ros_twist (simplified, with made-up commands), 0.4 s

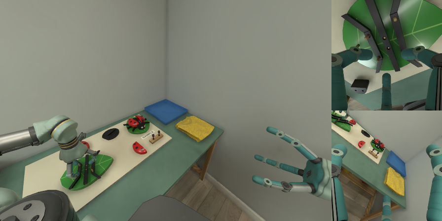R 426 -118 293, 23 97 -12, 96 -20 18, 142, tips 0 -82 147, 71 41 147, -71 41 147. L 185 537 81, -6 5 -100, 91 -41 -8, 55, tips 0 37 139, 30 -18 139, -30 -18 139. Base. Camera 103 43 585, 75 40 -53, 47 -88 0

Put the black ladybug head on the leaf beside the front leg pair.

right_twist: {linear: {x: -0.001, y: 0.000, z: 0.000}, angular: {x: 0.00, y: 0.00, z: 0.00}}
right_gripper: {position: 0.142}
right_thumb: {thumb_x: 0.000, thumb_y: 0.000, thumb_z: 0.000}
right_index: {index_x: 0.000, index_y: 0.000, index_z: 0.000}
right_middle: {middle_x: 0.000, middle_y: 0.000, middle_z: 0.000}
left_twist: {linear: {x: -0.234, y: -0.019, z: 0.001}, angular: {x: 0.01, y: -0.12, z: 1.32}}
left_gripper: {position: 0.060}
left_thumb: {thumb_x: 0.000, thumb_y: 0.000, thumb_z: -0.001}
left_index: {index_x: 0.000, index_y: 0.000, index_z: 0.000}
left_middle: {middle_x: 0.000, middle_y: 0.000, middle_z: 0.000}
cmd_vel: {linear: {x: 0.000, y: 0.000}, angular: {z: 0.000}}
